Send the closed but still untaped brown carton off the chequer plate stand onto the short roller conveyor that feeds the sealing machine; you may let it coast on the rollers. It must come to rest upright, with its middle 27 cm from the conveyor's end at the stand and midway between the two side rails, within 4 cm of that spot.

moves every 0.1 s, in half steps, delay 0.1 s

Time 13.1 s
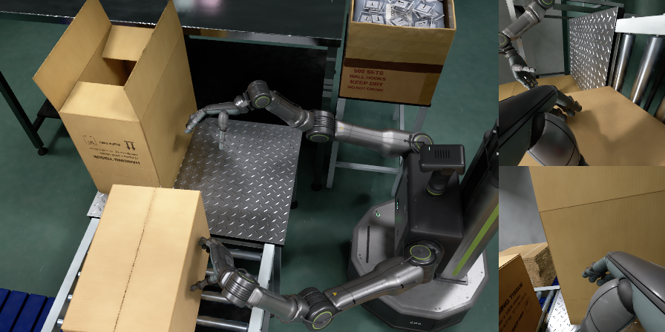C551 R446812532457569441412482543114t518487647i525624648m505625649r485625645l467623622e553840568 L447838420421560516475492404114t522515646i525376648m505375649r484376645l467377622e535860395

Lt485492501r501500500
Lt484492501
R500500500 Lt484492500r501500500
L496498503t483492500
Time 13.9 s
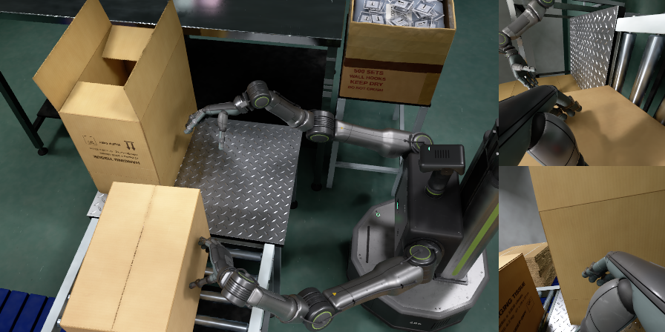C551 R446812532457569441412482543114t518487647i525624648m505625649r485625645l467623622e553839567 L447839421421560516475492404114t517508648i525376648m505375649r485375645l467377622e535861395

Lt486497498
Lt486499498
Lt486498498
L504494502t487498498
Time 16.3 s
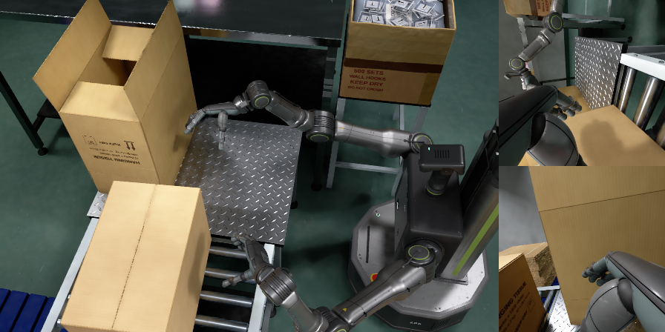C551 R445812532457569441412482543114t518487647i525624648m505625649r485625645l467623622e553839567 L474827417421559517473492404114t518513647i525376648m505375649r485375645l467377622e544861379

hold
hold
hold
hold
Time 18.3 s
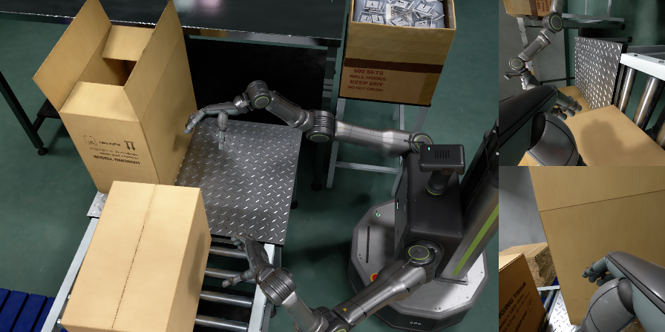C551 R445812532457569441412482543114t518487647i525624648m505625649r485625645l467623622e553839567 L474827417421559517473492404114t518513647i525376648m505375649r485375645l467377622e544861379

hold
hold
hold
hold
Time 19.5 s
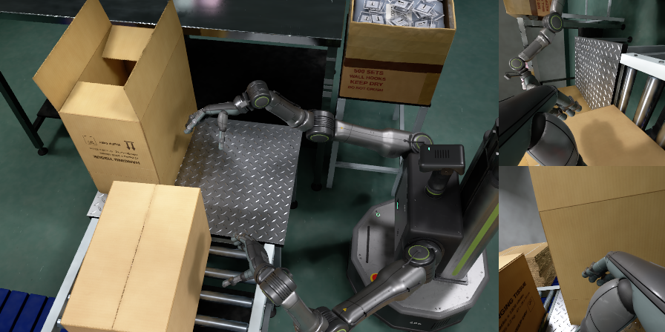C551 R445812532457569441412482543114t518487647i525624648m505625649r485625645l467623622e553839567 L474827417421559517473492404114t518513647i525376648m505375649r485375645l467377622e544861379

done
